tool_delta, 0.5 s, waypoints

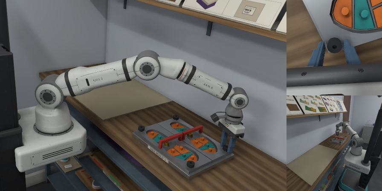R 410 709 1133, 0 100 1, -38 -1 93, 37. Base. Camera 763, 4 41 91, 100 -9 0

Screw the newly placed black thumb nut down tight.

R500500500500501377500 B500500500
